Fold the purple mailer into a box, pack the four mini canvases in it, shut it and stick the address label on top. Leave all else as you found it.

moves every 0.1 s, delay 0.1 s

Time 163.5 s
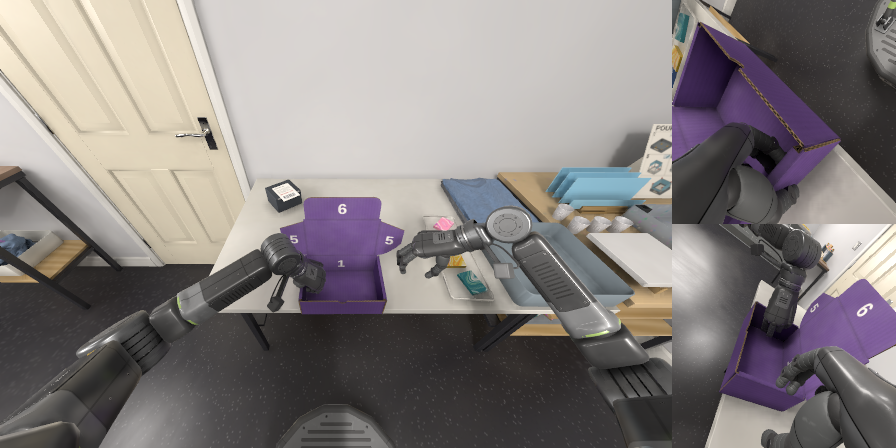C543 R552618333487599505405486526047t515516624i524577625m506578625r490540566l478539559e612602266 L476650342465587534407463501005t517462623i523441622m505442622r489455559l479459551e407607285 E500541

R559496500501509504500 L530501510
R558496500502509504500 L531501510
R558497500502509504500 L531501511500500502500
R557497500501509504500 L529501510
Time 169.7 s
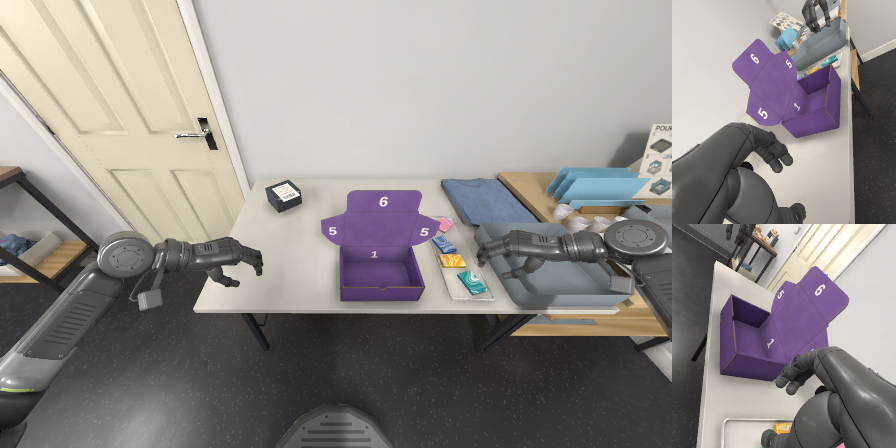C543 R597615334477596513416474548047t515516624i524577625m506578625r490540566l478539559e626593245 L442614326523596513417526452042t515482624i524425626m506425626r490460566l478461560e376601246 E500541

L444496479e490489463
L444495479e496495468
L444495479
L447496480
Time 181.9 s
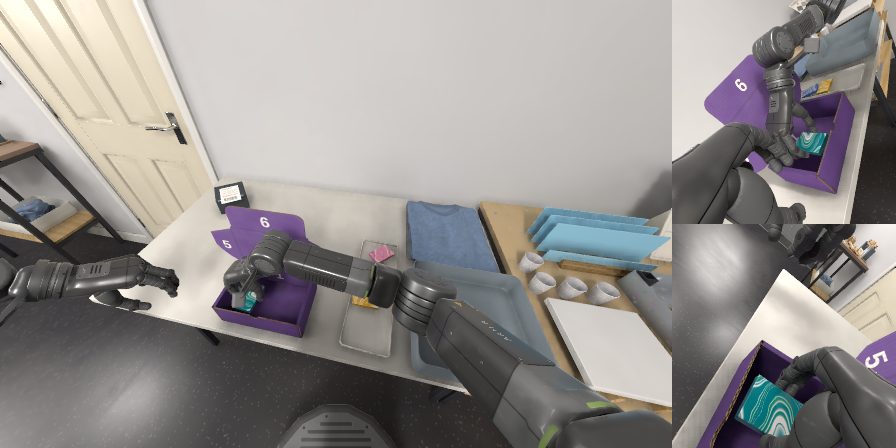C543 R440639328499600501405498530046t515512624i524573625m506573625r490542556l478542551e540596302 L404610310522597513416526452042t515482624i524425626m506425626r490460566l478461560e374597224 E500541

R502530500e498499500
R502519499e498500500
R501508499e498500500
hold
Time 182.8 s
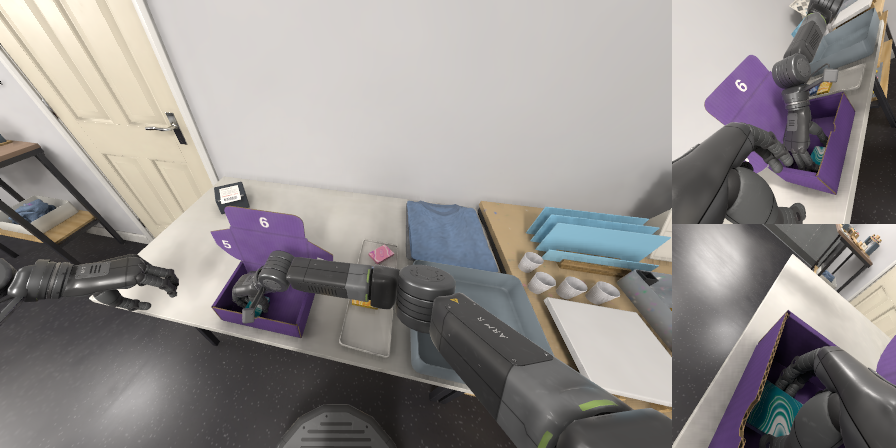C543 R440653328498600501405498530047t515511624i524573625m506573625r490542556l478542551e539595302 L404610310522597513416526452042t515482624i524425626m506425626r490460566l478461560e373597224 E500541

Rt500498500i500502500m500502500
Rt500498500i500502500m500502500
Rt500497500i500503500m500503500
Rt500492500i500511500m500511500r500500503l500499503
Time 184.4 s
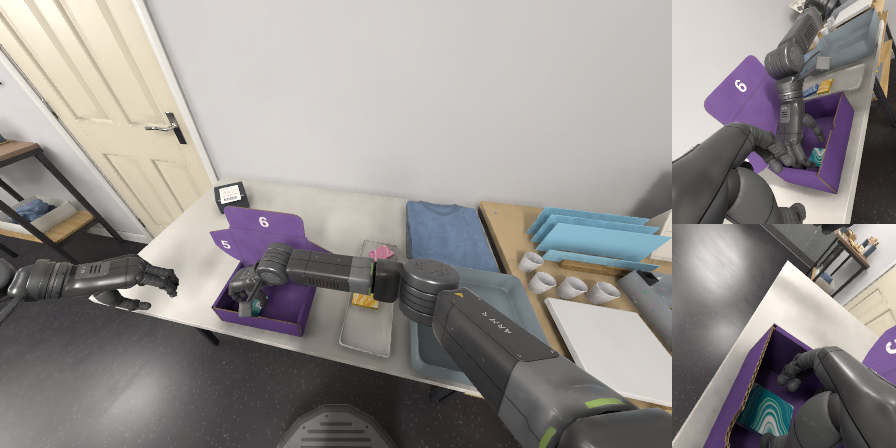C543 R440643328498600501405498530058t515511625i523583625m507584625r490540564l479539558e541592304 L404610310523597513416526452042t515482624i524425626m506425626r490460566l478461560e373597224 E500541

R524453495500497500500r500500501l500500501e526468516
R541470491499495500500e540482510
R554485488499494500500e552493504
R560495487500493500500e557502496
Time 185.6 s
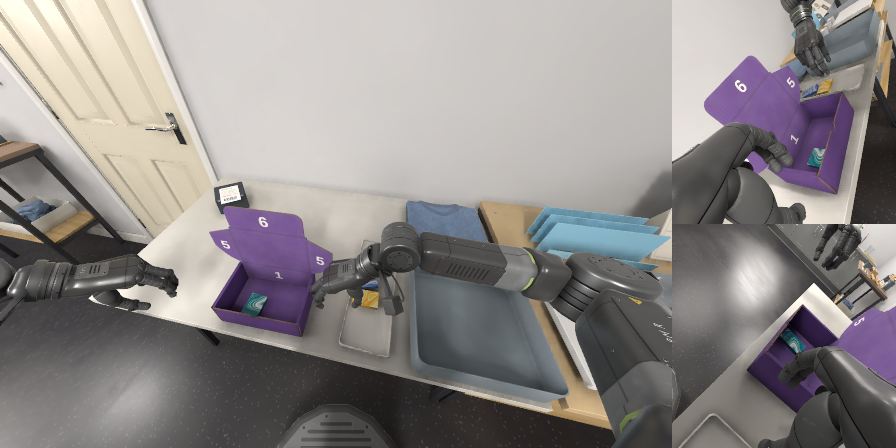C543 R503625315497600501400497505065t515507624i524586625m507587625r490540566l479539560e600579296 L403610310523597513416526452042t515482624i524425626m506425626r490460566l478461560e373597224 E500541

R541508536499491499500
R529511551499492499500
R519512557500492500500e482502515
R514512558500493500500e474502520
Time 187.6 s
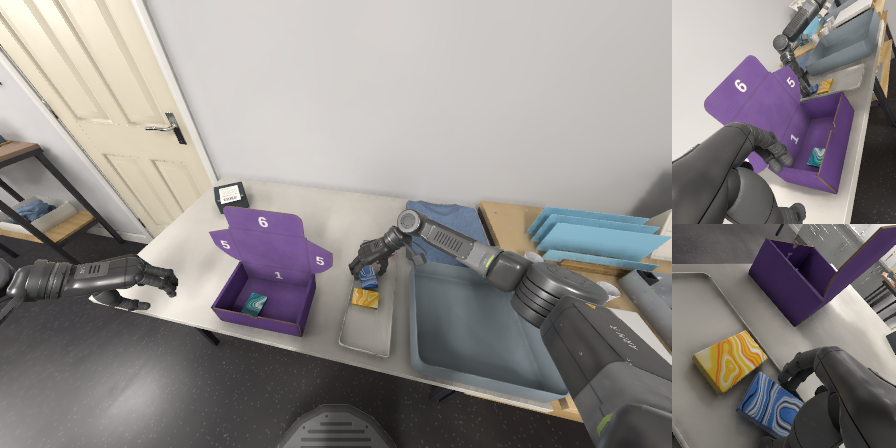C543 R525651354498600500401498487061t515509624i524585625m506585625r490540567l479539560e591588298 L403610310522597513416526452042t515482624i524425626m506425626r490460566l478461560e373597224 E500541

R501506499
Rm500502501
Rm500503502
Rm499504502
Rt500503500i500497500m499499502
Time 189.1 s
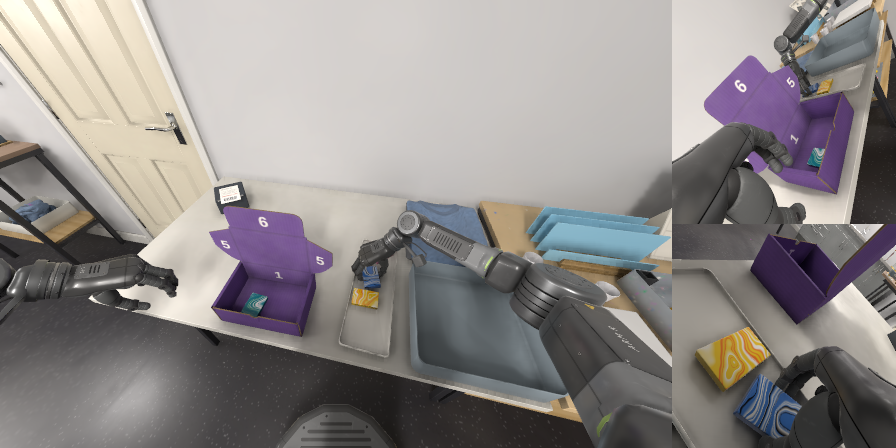C543 R525652354498600500401498487049t515510624i524574626m506573625r490540567l479539560e591588298 L403610310523597513416526452042t515482624i524425626m506425626r490460566l478461560e373597224 E500541

Rt500516499i499496499m500493498r500500497l500500497
Ri499495499r500500497
Rt500516499m500493499r500500497l501500497
Ri500494500r500500497
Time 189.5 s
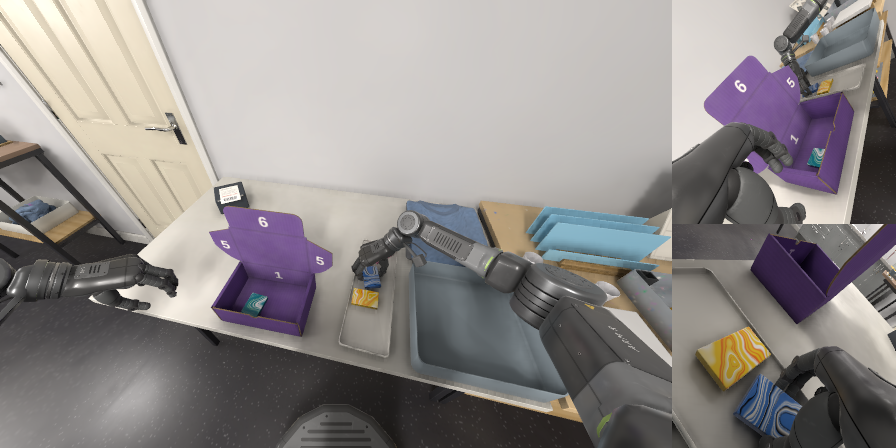C543 R525653354498600500401499487047t515511624i523573625m506572625r490540563l479539557e590588298 L403610310522597513416526452042t515482624i524425626m506425626r490460566l478461560e373597224 E500541

Ri500494499r500500497l501501498
Rr500500497l500500498
R500500499e501497501
R500484498i499495499r500501497l500500498
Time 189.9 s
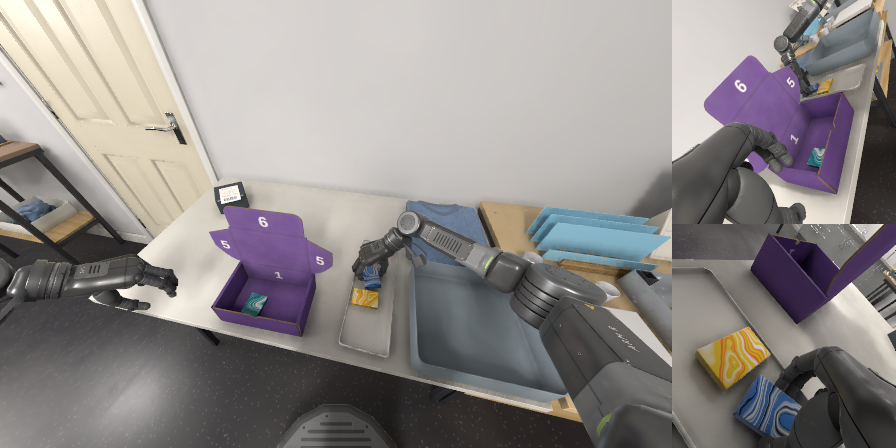C543 R525652354498600500401499487047t515510624i524573625m507571625r490540560l479539554e591588298 L403610310522597513416526452042t515482624i524425626m506425626r490460566l478461560e373597224 E500541

R498465495499501501500
R490458482500503501500
R481465467500506500500t501515498r499501498l500501499
R475472458500507500500
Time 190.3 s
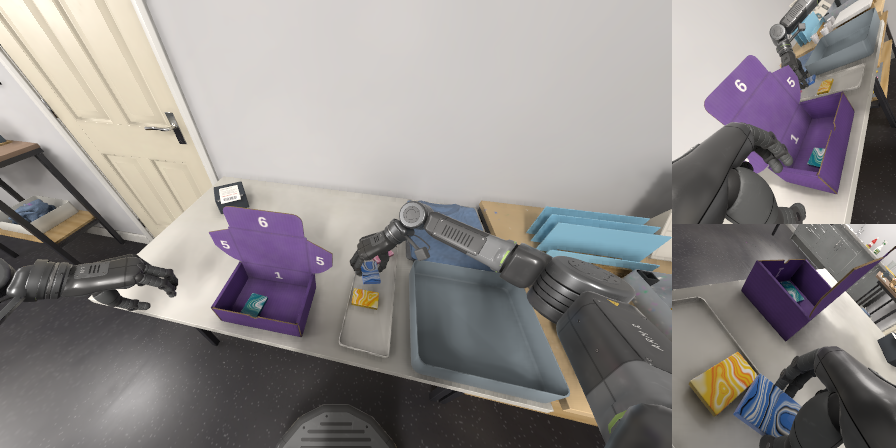C543 R522640348498600500401498490046t515511624i524573625m507572626r490541558l479540552e595583297 L403610310523597513416526452042t515482624i524425626m506425626r490460566l478461560e373597224 E500541

R472475454500508500500e515488494
R469478455499508501500r500502499l500501499e507488499
R464480459499509501500
R456484471500510500500
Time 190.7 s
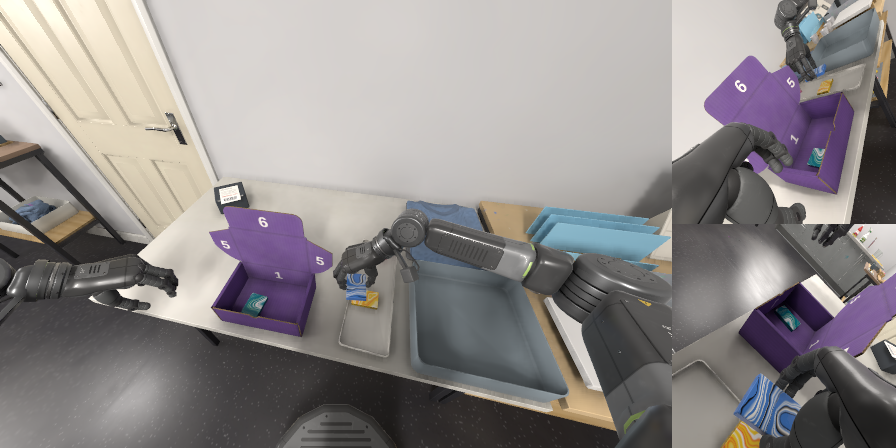C543 R509630330498600500400498502046t515511624i524573625m507572626r490542556l478541551e602578295 L403610310522597513416526452042t515482624i524425626m506425626r490460566l478461560e373597224 E500541

R448487483500510500500
R444493497499509501500
R443498509499509501500
R443501515500509501500
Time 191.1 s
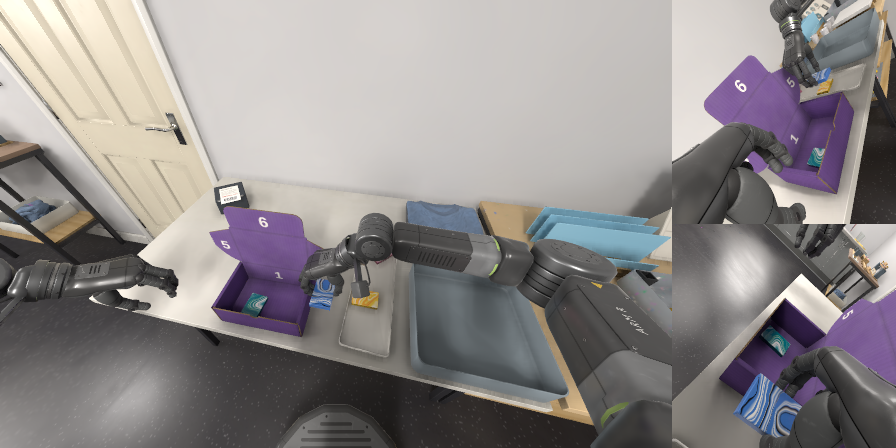C543 R486626325498600500401498516046t515511624i524573625m507572626r490543556l478541551e590578303 L403610310522597513416526452042t515482624i524425626m506425626r490460566l478461560e373597224 E500541

R446503516500509500500
R456513514500507500500e454505509
R468524510500505501500
R484534505501503501500
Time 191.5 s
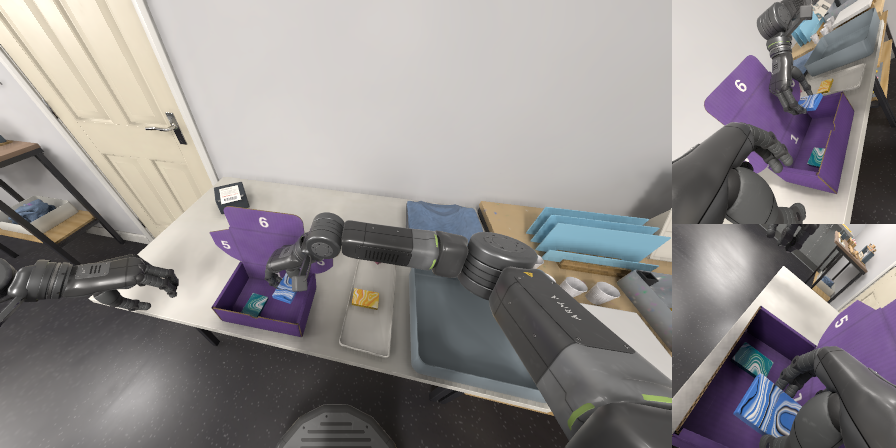C543 R465630330498600500404499526046t515511624i524573625m507572626r490543556l478541551e568580309 L404611310522597513416526452042t515482624i524425626m506425626r490460566l478461560e373597224 E500541

R496541502t502515499m499492497
R503542501
R502539500
R501529500
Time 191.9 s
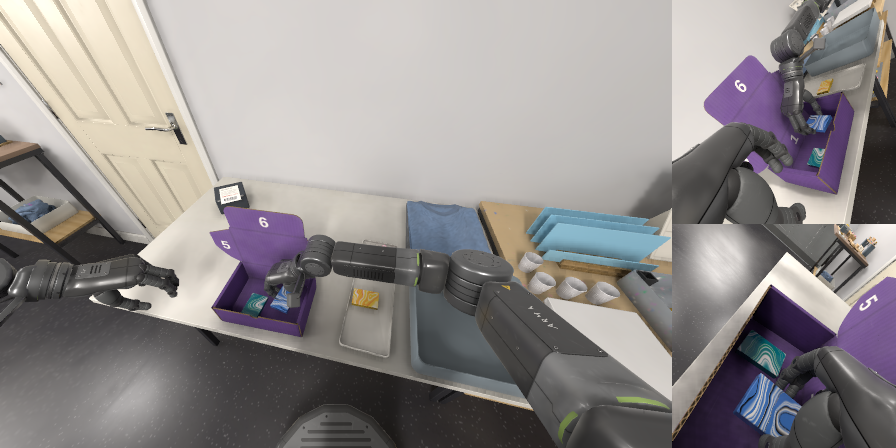C543 R462646332498600501404498528046t516511624i523573625m506571625r490543556l478541551e562589307 L404610310522597513416526452042t515482624i524425626m506425626r490460566l478461560e373597224 E500541

R501517500
R501507500
hold
Rt499516498m500493498
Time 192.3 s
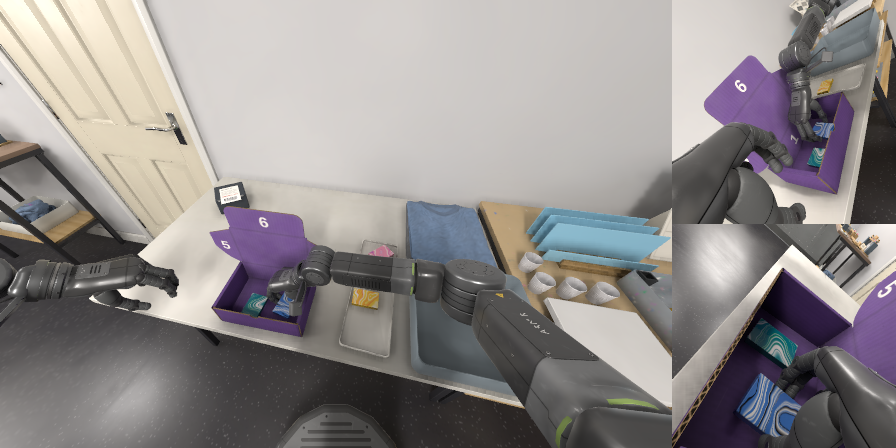C543 R462653332498600501404498528046t516511624i523573625m506571625r490543556l478541551e561593305 L404610310522597513416526452042t515482624i524425626m506425626r490460566l478461560e373597224 E500541

hold
R502502500t499512499i500496499m500495498
Rt500504500i500499500m500498500
Rt501499500i500501500m499500500
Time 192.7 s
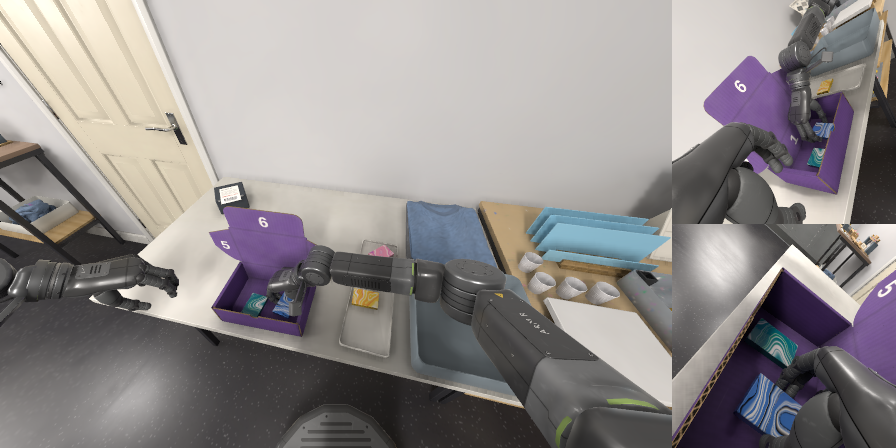C543 R462653332498600501404498528047t516511624i524574625m506572625r490543556l478541551e561593305 L404610311522597513416526452042t515482624i524425626m506425626r490460566l478461560e373597224 E500541

Rt501498500i500501500m500501500
Rt501498500i500502500m500501500
Rt500497500i500502500m500502500
Rt500494500i500507500m500507500r500499501l500499501
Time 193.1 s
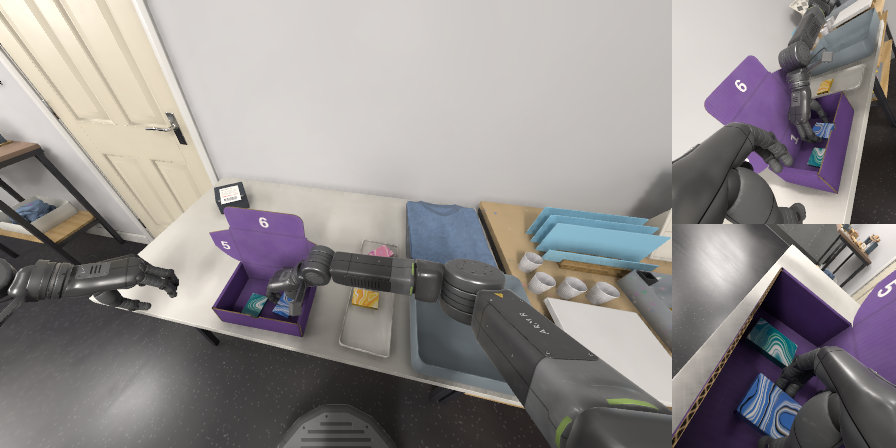C543 R462653332498600501404498528051t516509624i524576625m506574626r490543556l478541551e561593305 L404611310522597513416526452042t515482624i524425626m506425626r490460566l478461560e373597224 E500541

Rt499491500i500510500m500513500r500499502l501498503
Rt499491500i500509500r500498506l500498505
Rt498492500r500499504
Rr500497504l500500502
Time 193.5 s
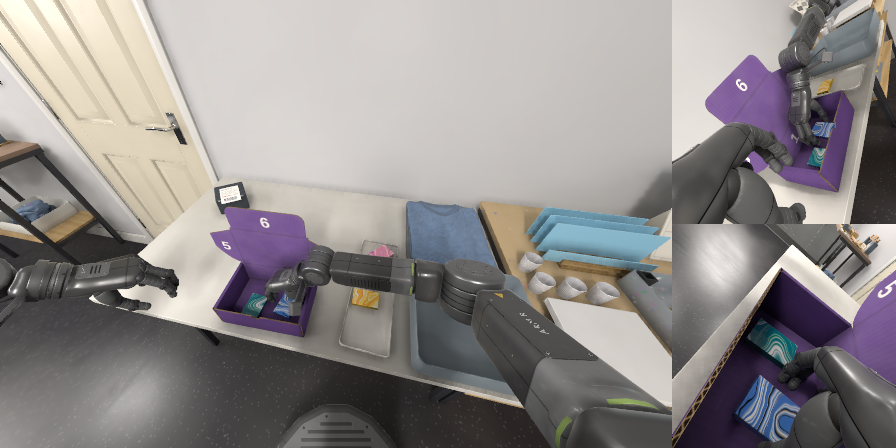C543 R462653332498600501404498528067t516503624i524586625m506586626r490541560l478539555e561593305 L404611310522597513416526452042t515482624i524425626m506425626r490460566l478461560e373597224 E500541

Rr500498503l500501503
R503499500r500499503
R503489500e502492504
R502475500t499500500r500501502l501500501
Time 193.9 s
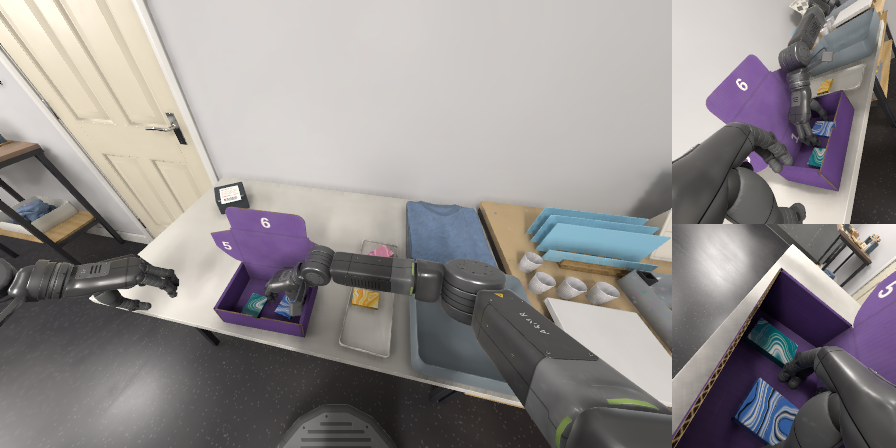C543 R462653332498600501404498528072t515500624i524586625m506587626r490539564l478540558e561593305 L404610310522597513416526452042t515482624i524425626m506425626r490460566l478461560e373597224 E500541

R501457500t500504500
R503446499500502500500t500506500
R513448495500508500500t501506500r500501501l500499501
R526460490499514500500
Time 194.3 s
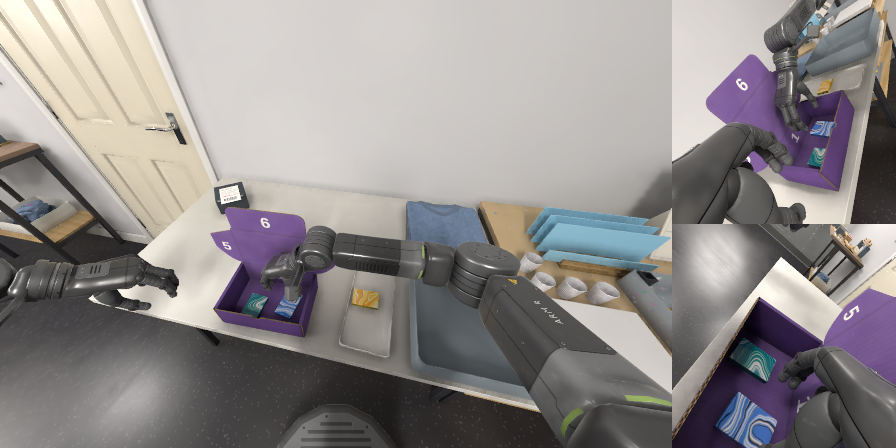C543 R463634331498600501405497531068t515504624i524586625m506587626r490540565l479540559e564585308 L404611310522597513416526452042t515482624i524425626m506425626r490460566l478461560e373597224 E500541

R537476487500520500500t500502500r500500501
R544490485500524500500e536500491
R546498483499526500500t500501500
R546499483499526500500
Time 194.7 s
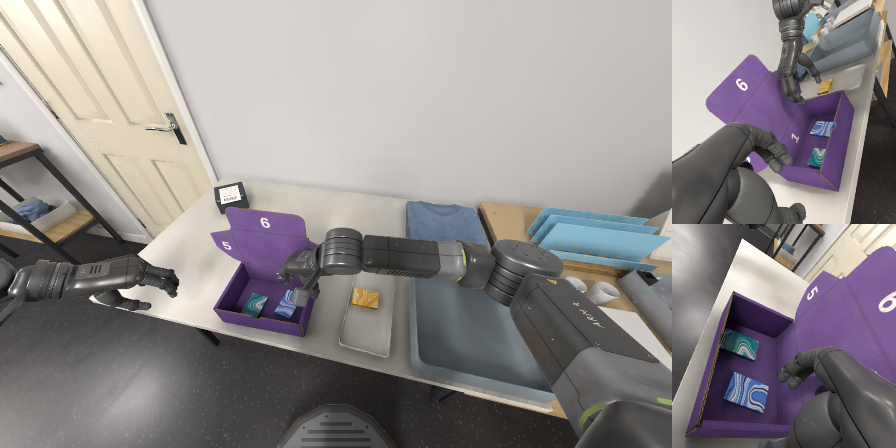C543 R479626326498600502419497558066t515506624i524586625m506587626r490540566l478539559e577582306 L404610310523597513416526452042t515482624i524425626m506425626r490460566l478461560e373597224 E500541

R545499483500526499500
R546499484500527499500
R545500486500526500500
R543502489499526500500e520505486
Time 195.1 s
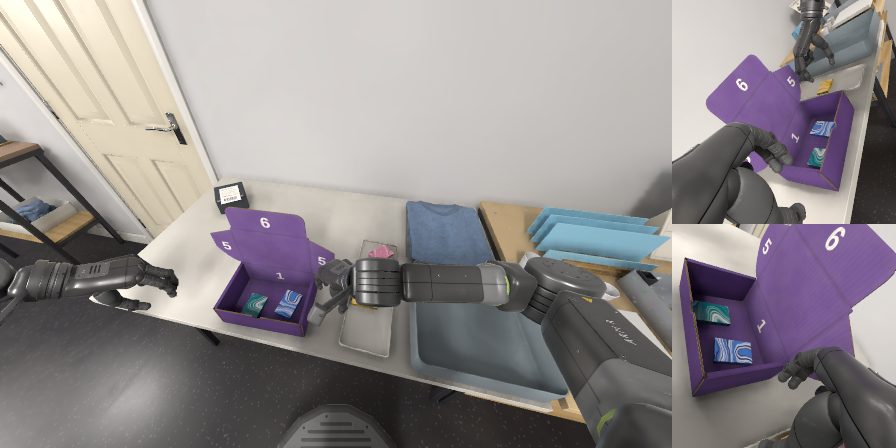C543 R498625319498600503447497585065t515507624i524586625m506587626r490540566l478539559e590586299 L403610310523597513416526452042t515482624i524425626m506425626r490460566l478461560e373597224 E500541

R539504496499526499500
R534506505499526499500
R528510518499526499500
R523513529500527499500
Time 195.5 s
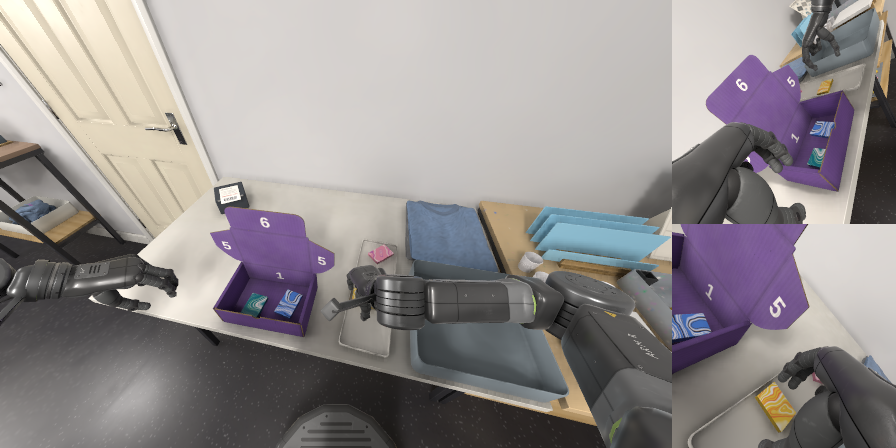C543 R514627319499600502483498599065t515507624i524586625m506587626r490540566l478539559e597588294 L403610310523597513416526452042t515482624i524425626m506425626r490460566l478461560e373597224 E500541

R517516538500526499500
R513516541500524499500e486505506
R508510527500515500500
hold
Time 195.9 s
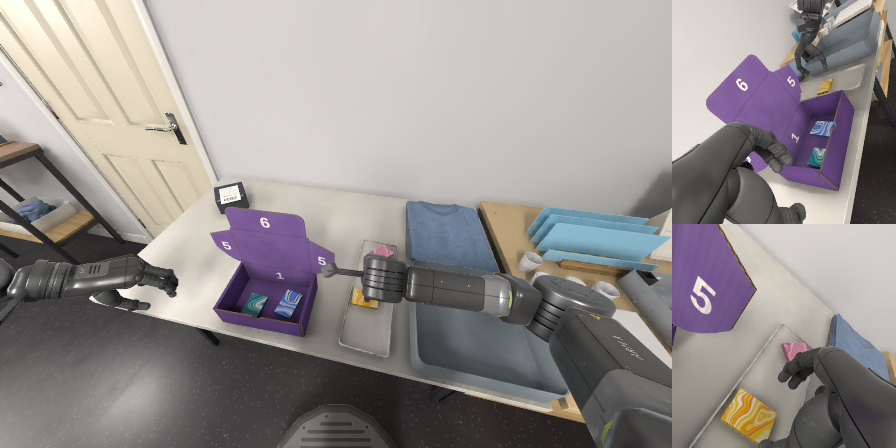C543 R520633334501600502520498598065t515507624i524586625m506587626r490540566l478539559e594592294 L403610310522597513416526452042t515482624i524425626m506425626r490460566l478461560e373597224 E500541

hold
hold
hold
hold
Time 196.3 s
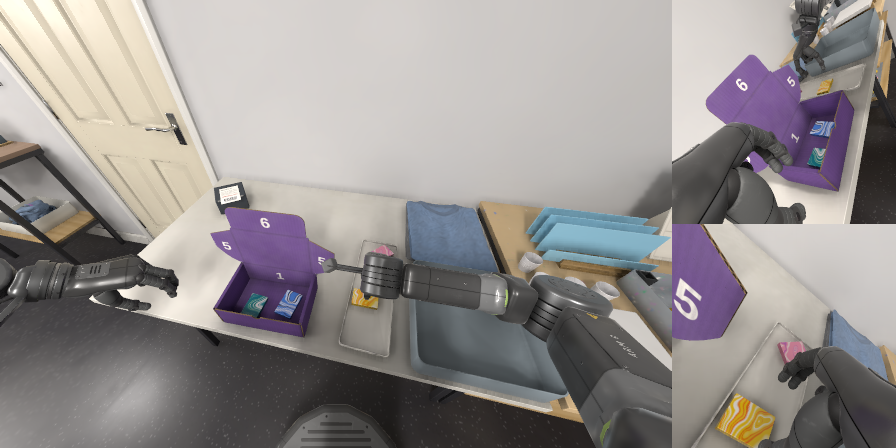C543 R521634335500600502521498598065t515507624i524586625m506587626r490540566l478539559e593592294 L403611310522597513416526452042t515482624i524425626m506425626r490460566l478461560e373597224 E500541

hold
R501500499
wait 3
R500518500
R499536500
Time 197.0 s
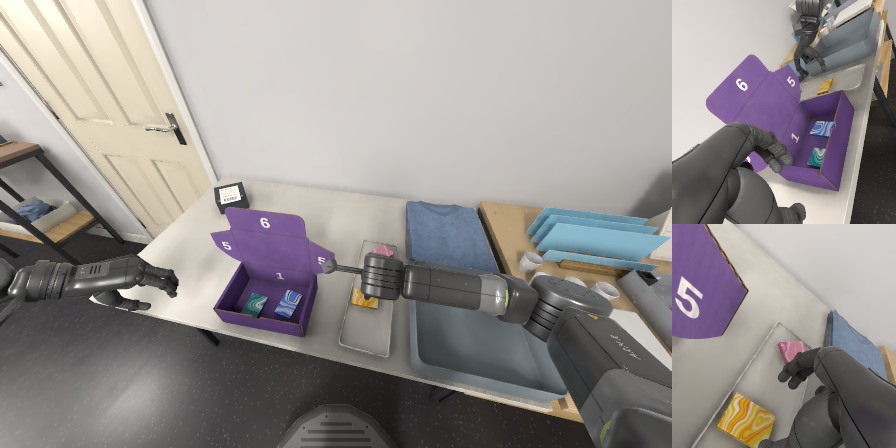C543 R521634335500600502521498598065t515507624i524586625m506587626r490540566l478539559e593592294 L403611311522597513416526452042t515482624i524425626m506425626r490460566l478461560e373597224 E500541

R499538499
R500529499e498509495
R501524499
R501520500
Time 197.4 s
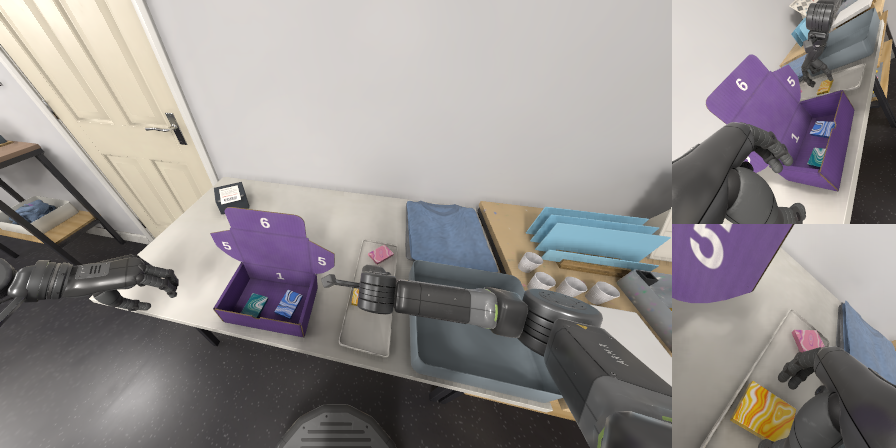C543 R520648334500600502521498598065t515507624i524586625m506587626r490540566l478539559e592598291 L403611310522597513416526452042t515482624i524425626m506425626r490460566l478461560e373597224 E500541

R501512500
hold
hold
hold
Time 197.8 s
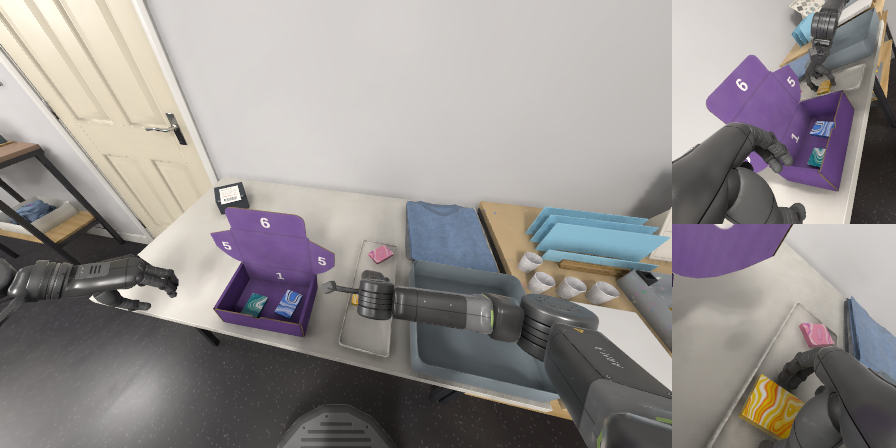C543 R520653335500600502521498598065t514507624i524586625m506587626r490540566l478539559e592599290 L403610311522597513416526452042t515482624i524425626m506425626r490460566l478461560e373597224 E500541

Rt501506500i500495500m500495500
hold
Ri500495500m500495500
Rt501506500i500495500m500495500
Ri500495500m500495500
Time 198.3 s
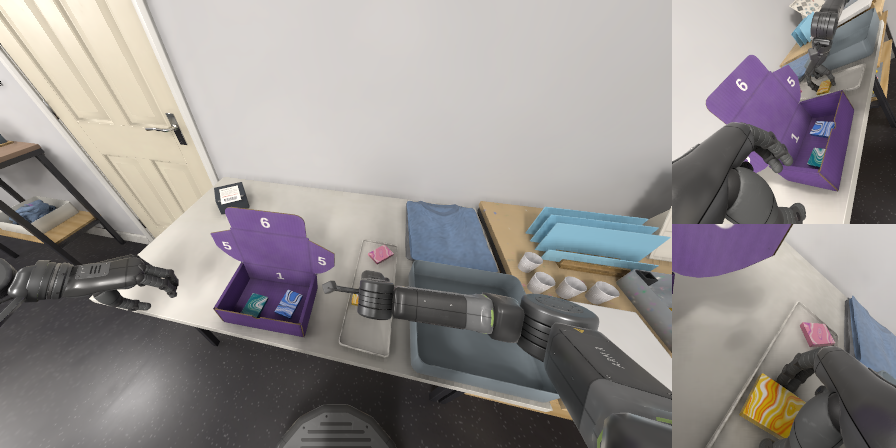C543 R520653335500600502521498598059t514508624i524582625m506582626r490540566l478539559e592599290 L403610311522597513416526452042t515482624i524425626m506425626r490460566l478461560e373597224 E500541

Ri500495500m500495500
Rt500506500i500495500m500495500
Rt500506500i500495500m500495500
Rt500506500i500495500m500494500
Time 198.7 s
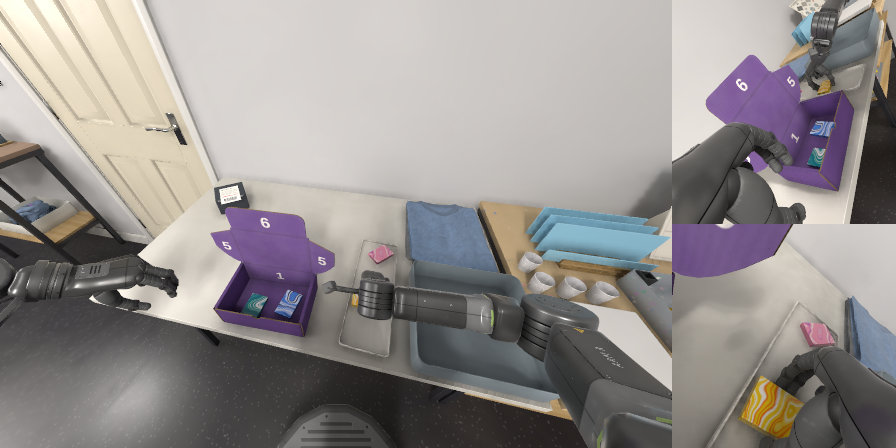C543 R520653334500600502521498598051t515510624i524576625m506576626r490540566l478539559e592599290 L403610311522597513416526452042t515482624i524425626m506425626r490460566l478461560e373597224 E500541

Rt500501501i500499500m500498500
Rt501506500i500499500m500498499r500500499
Rt501512499i500497499m500497498r500500497l501501498
Rt501516499i499494499m500494498
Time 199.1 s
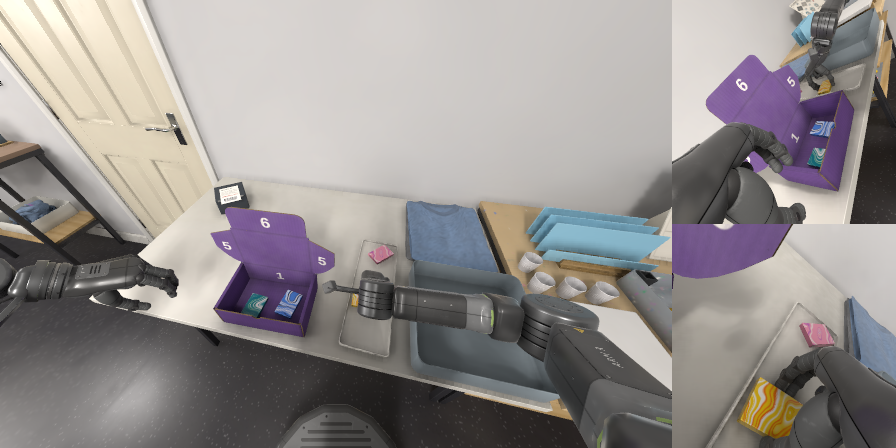C543 R520653335500600502521498598049t515510624i524574626m506574626r490540566l478539559e592599290 L403610311522597513416526452042t515482624i524425626m506425626r490460566l478461560e373597224 E500541

Rr500500497l501501497
Rt501516499i499494499m500494499r500500497
Rm500494499r500500497l500500498
Rr500500497l500500498
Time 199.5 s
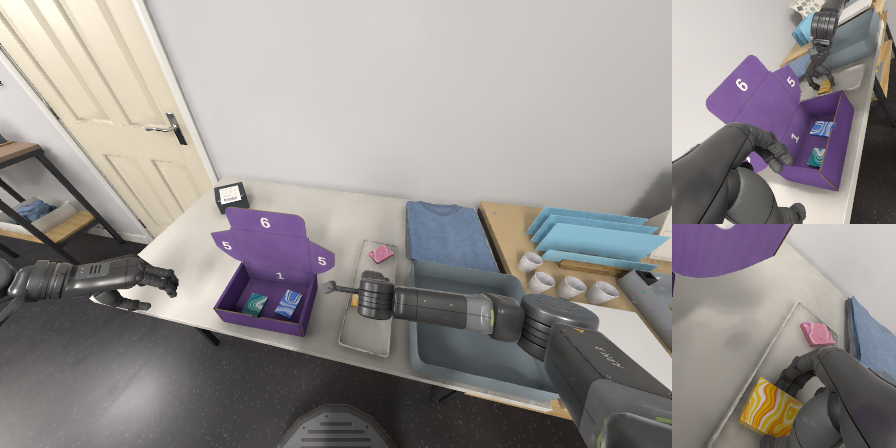C543 R520653334500600502521498598047t515511624i523573625m506573625r490540562l479540556e592599290 L403610311522597513416526452042t515482624i524425626m506425626r490460566l478461560e373597224 E500541

Rr500500497l500500498
hold
R501492501r500501497l500501498
R500473500501499499500
R493458494501494500500e501484511
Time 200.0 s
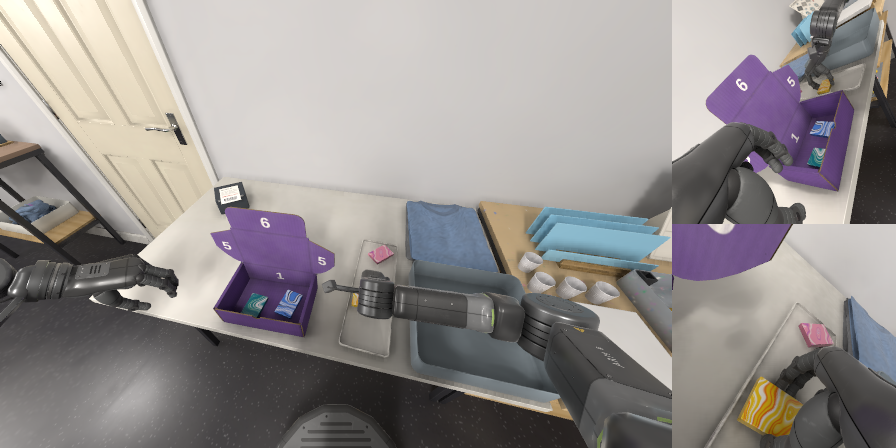C543 R520650334500600502521498598046t515512625i523573625m506573626r491540558l479541553e592599290 L403610311522597513416526452042t515482624i524425626m506425626r490460566l478461560e373597224 E500541

R484455482500487500500i500493499m500493498r499501499l500501498e499483512
R474459474500481500500e493486513
R466465472500477500500e487488515
R460473477500475500500r500502499e481489516
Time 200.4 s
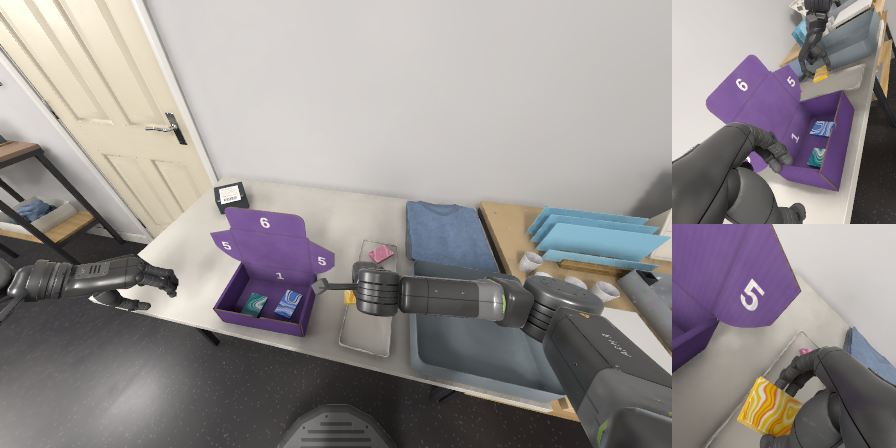C543 R511632326500600503500497600046t515512625i524573625m506573626r490541557l478542551e592593295 L403610310522597513416526452042t515482624i524425626m506425626r490460566l478461560e373597224 E500541

R457481485499474500500e477491516
R454488494499474500500e475492515
R453495500500474500500e473493514
R450498504500474501500e471493513
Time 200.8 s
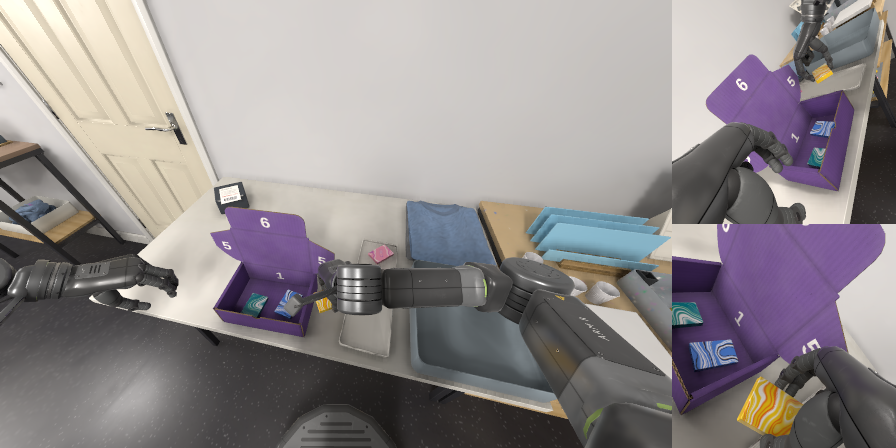C543 R492625321500600502462498593046t515512625i524573625m506573626r490543556l478542551e582589302 L403610311522597513416526452042t515482624i524425626m506425626r490460566l478461560e373597224 E500541

R450500506500474501500e470493512
R450500507500474501500
R450501508500474501500
R449501508500474501500
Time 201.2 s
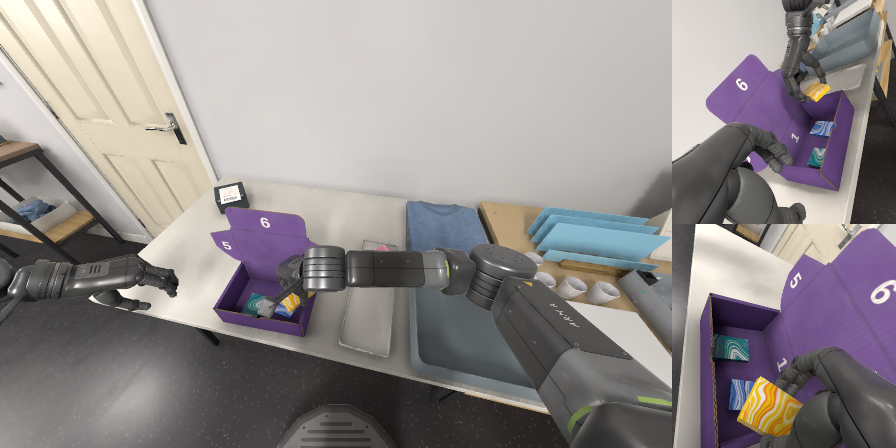C543 R470626323499600502430498571046t515512625i524573625m506573626r490543556l478542551e570585307 L404610310522597513416526452042t515482624i524425626m506425626r490460566l478461560e373597224 E500541

R450501507500475501500
R451504507500475501500
R453509507500476501500
R464519506500482501500
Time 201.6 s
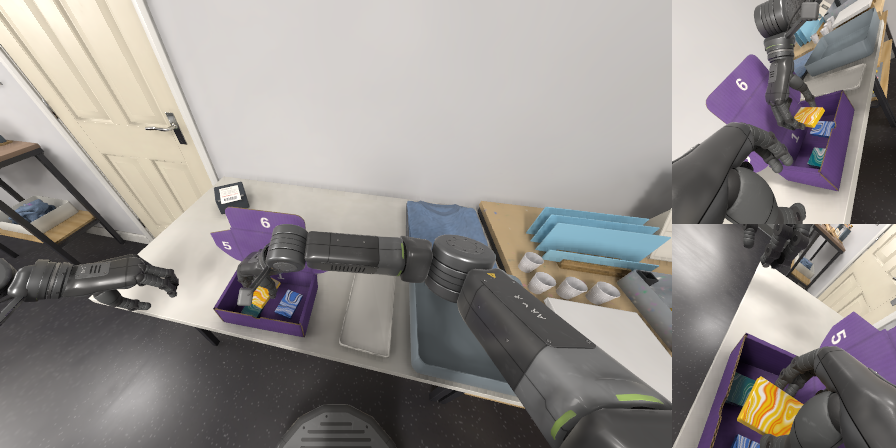C543 R449627326499600501408499540046t515512625i524573625m506573626r490543556l478542551e553582309 L404610310522597513416526452042t515482624i524425626m506425626r490460566l478461560e373597224 E500541

R482532503500490501500e479510493
R496540501e492516492
R502541501
R502535500
